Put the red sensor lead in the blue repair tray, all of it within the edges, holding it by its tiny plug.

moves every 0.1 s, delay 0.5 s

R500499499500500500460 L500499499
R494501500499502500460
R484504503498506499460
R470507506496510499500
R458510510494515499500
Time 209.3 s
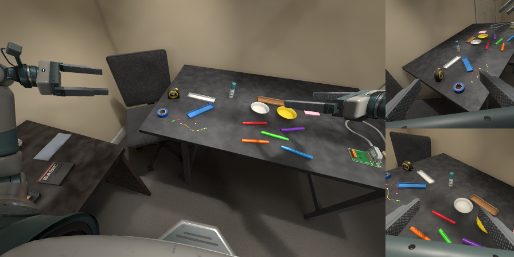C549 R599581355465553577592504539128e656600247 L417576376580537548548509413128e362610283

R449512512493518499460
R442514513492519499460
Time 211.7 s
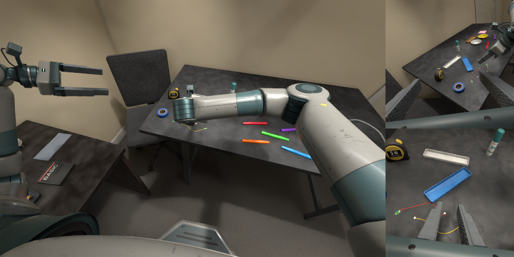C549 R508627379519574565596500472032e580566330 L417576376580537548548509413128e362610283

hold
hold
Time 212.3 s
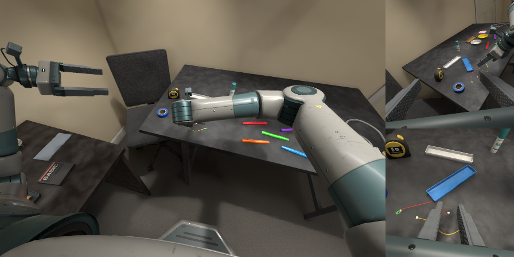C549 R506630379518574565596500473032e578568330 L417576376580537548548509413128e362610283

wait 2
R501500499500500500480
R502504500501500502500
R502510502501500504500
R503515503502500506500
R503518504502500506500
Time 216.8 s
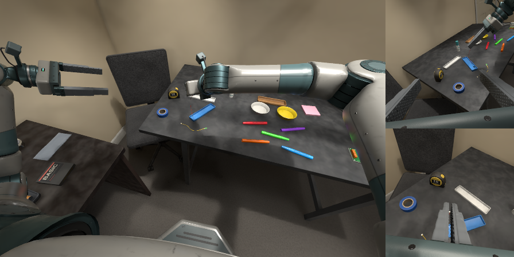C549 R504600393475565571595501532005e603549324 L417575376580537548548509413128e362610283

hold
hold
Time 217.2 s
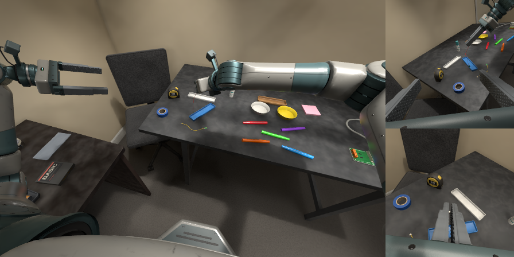C549 R509599398469564570591500541005e610547321 L417575376580537548548509413128e362610283

hold
hold
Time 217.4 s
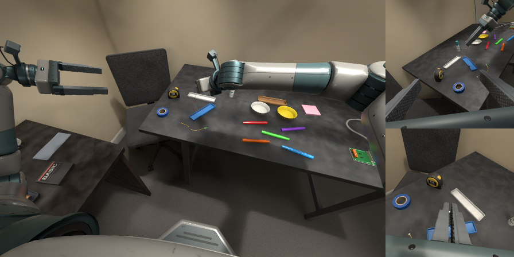C549 R510599398468564570591500541005e610548321 L417575376580537548548509413128e362610283

R500496497499495499500
R500494495498490498500
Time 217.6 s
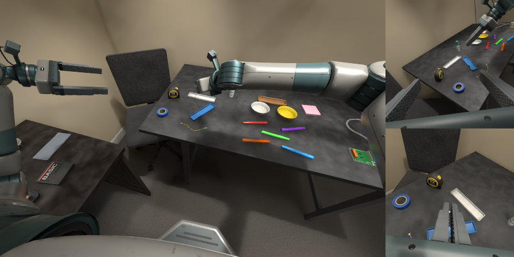C549 R510599398468564570591500541005e610548321 L417575376580537548548509413128e362610283

R499493493497485498500
R498494490496482498500
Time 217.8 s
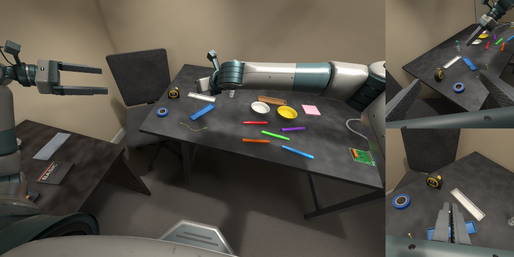C549 R510599398468564570591500541005e610548321 L417575376580537548548509413128e362610283

R498496489495482498500
R499498490496483498500e505485496
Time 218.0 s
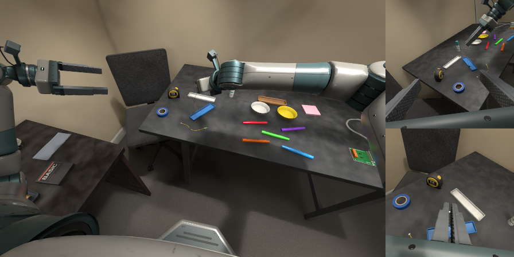C549 R510599398468564570591500541005e610548321 L417575376580537548548509413128e362610283

R500503493497487498500
R501506497498491499500
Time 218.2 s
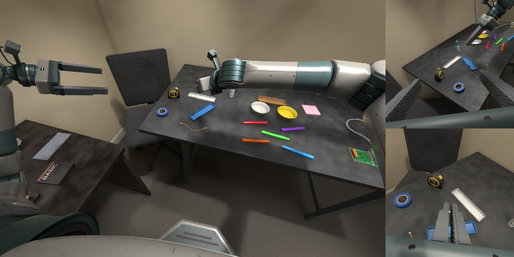C549 R510598397466565568589499545005e611546320 L417575376580537548548509413128e362610283

R505511501
R510513505
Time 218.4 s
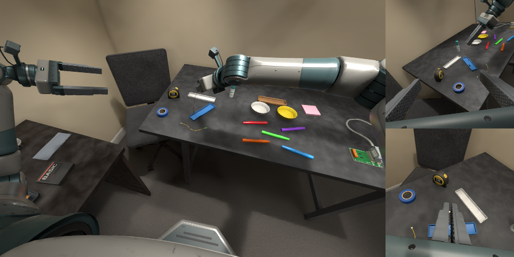C549 R509598396461567563585499553005e613544319 L417575376580537548548509413128e362610283

R516514510500499500500
R522513514
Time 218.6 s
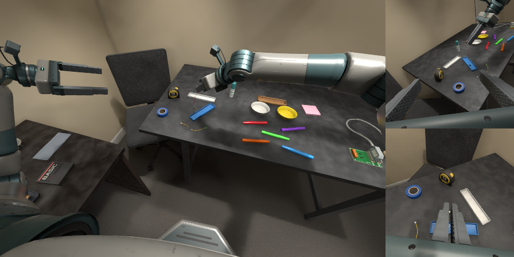C549 R509598394456569557579500561005e615542318 L417575376580537548548509413128e362610283

R525515517
R527518518
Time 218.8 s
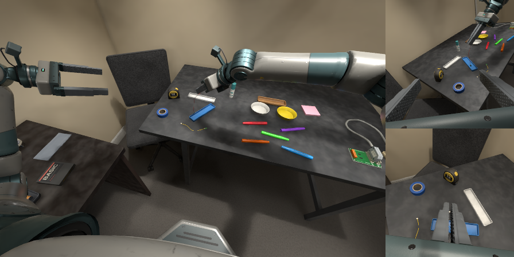C549 R509599394453570553575500566005e615541318 L417576376580537548548509413128e362610283

R527523517
R526526515e506516497
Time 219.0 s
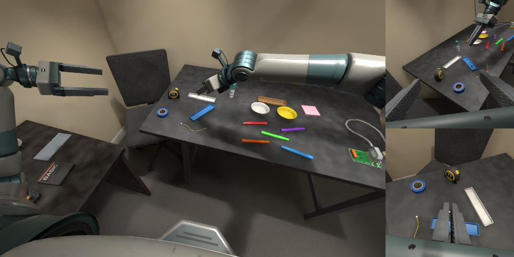C549 R510602395452571552574500567005e616543318 L417576376580537548548509413128e362610283

R524530512e504517498
R522531510
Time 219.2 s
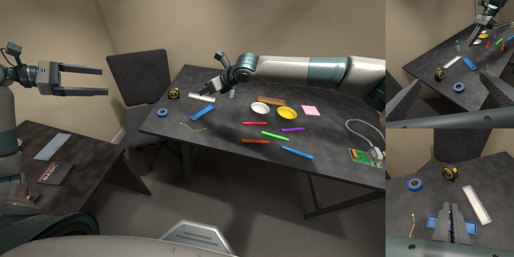C549 R513604397452571552573500568005e617544317 L417576376580537548548509413128e362610283

R519533506
R516532504
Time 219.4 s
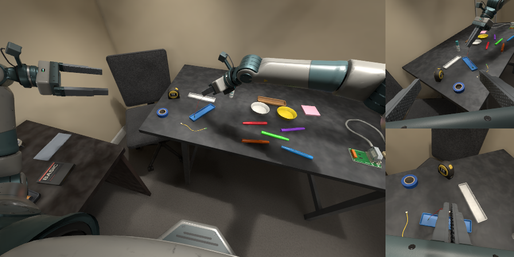C549 R517607400452571552573500568005e618546316 L417576376580537548548509413128e362610283

R513529502
R510526500
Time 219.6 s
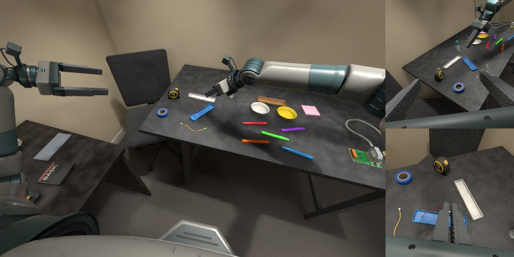C549 R521611403452571552573500568005e620549316 L417576375580537548548509413128e362610283

R507521499
R504517499
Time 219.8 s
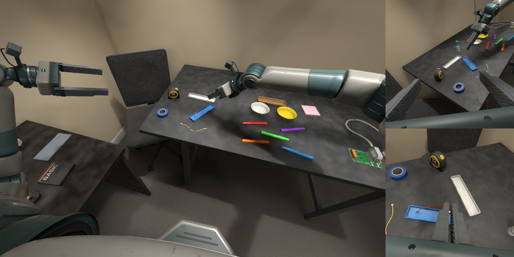C549 R525616405452571552573500568005e621551315 L417576376580537548548509413128e362610283

R500513503
R495510508
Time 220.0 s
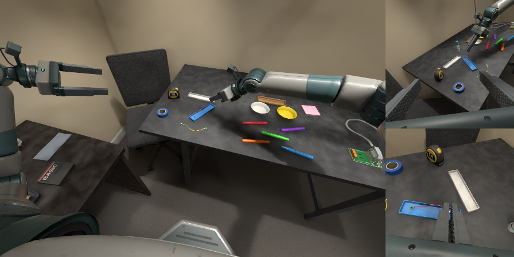C549 R527622406452571552573500568005e621555315 L417576375580537548548509413128e362610283

R492508511
R491507511
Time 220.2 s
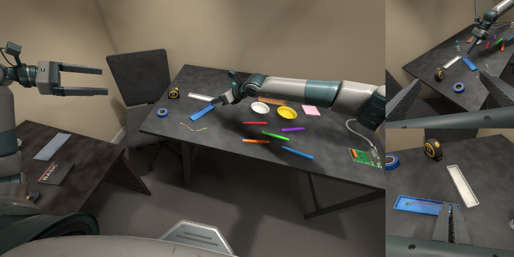C549 R529626406452571552573500568005e622558314 L417575375580537548548509413128e362610283

R494507507e488502507
R498509503e491505505
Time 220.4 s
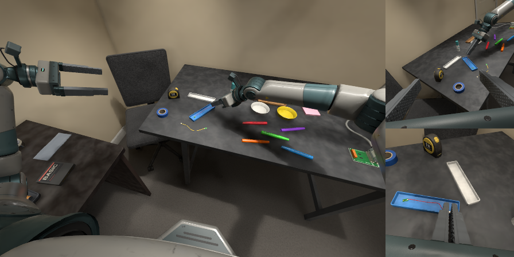C549 R530629406452571552573500568005e622560314 L417575375580537548548509413128e362610283

R500508500
R501507499
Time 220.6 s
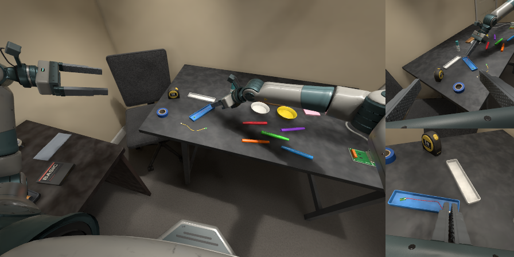C549 R530632407452571552573500568005e621561315 L417575376580537548548509413128e362610283

hold
hold
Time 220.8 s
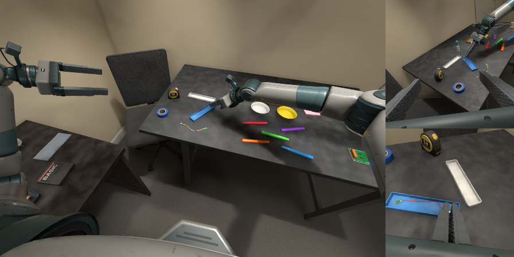C549 R528633410452571552573500568005e618562316 L417576376580537548548509413128e362610283

hold
R500499499
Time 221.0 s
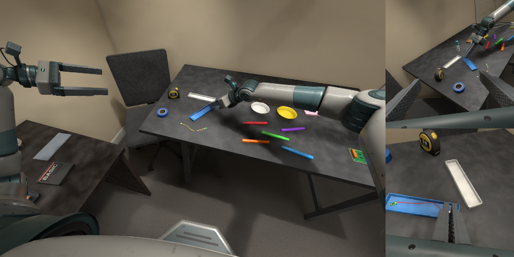C549 R527634410452571552573500568005e617563317 L417576375580537548548509413128e362610283

hold
hold
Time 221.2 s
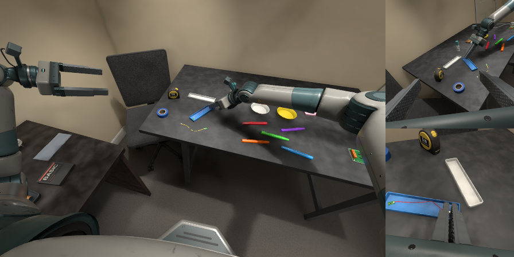C549 R527636411452571552573500568005e617564317 L417576375580537548548509413128e362610283

R501499499500500500510
R501499499500500500505
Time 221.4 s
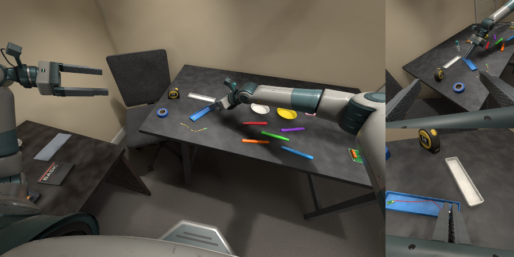C549 R527637411452571552573500568005e617564317 L417576375580537548548509413128e362610283

hold
hold
hold
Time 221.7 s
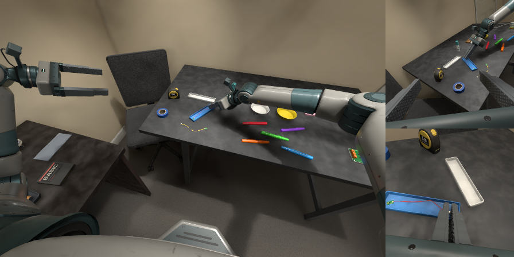C549 R527637411452571552573500568005e617564317 L417576375580537548548509413128e362610283

R500497498
R500495498
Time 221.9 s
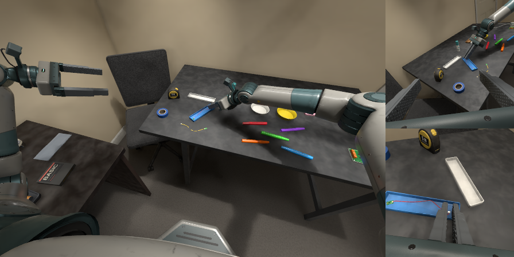C549 R527637411452571552573500568015e616564317 L417576375580537548548509413128e362610283

R502487497
R504478496
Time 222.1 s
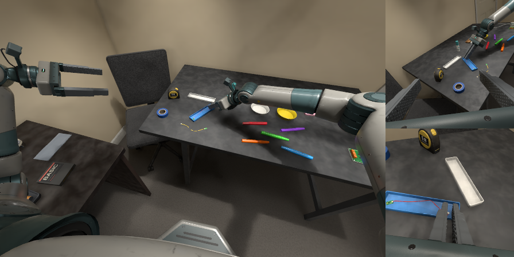C549 R527637411452571552573500568010e616564317 L417576375580537548548509413128e362610283

R505466494
R506458492
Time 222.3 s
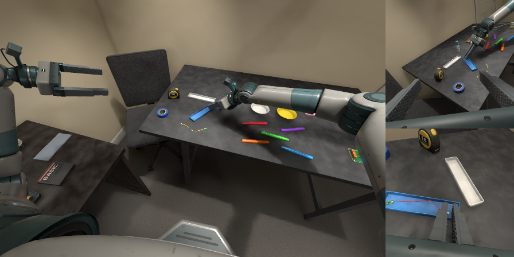C549 R527637411452571552573500568010e616564317 L417576375580537548548509413128e362610283

R505464493e507478497
R503478495
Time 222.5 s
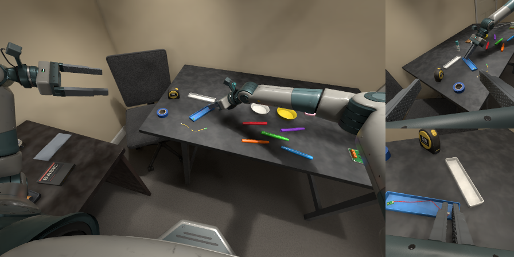C549 R527636411452571552573500568010e617564317 L417576375580537548548509413128e362610283

hold
hold
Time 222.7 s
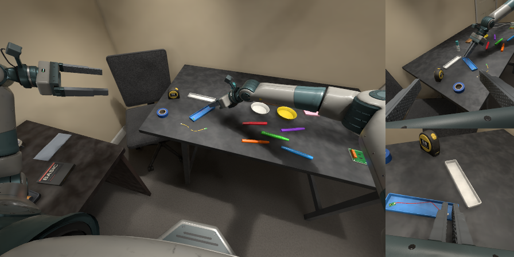C549 R528633410452571552574500568010e618563316 L417576375580537548548509413128e362610283

hold
hold
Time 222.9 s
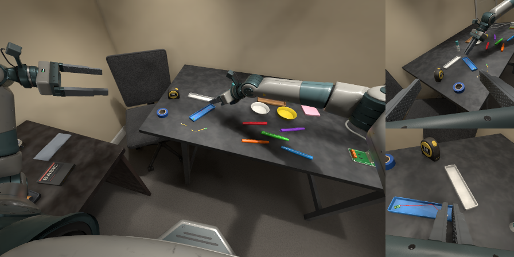C549 R529626409452571552574500568010e619559316 L417576375580537548548509413128e362610283

R503488496500500500540
R505479494500500500540
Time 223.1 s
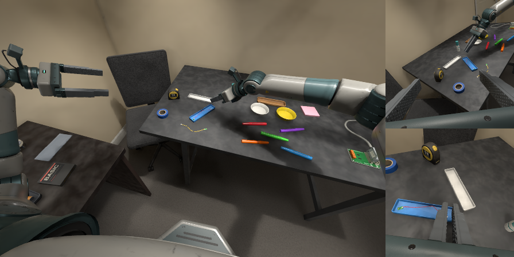C549 R529624409452571552574500568010e621557315 L417577376580537548548509413128e362611282

R507469492500500500540
R508466492500500500540
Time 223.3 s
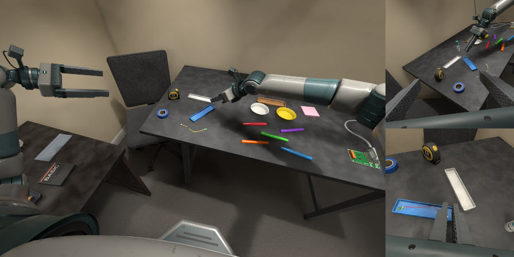C549 R529624408452571552574500568010e621557315 L417577376580537548548509413128e362611282

R507468492500500500540
R505474493500500500540
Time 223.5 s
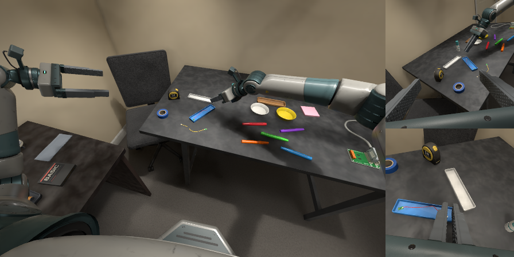C549 R529624408452571552573500568010e621557315 L417577375580537548548509413128e362611282

R504482495
hold
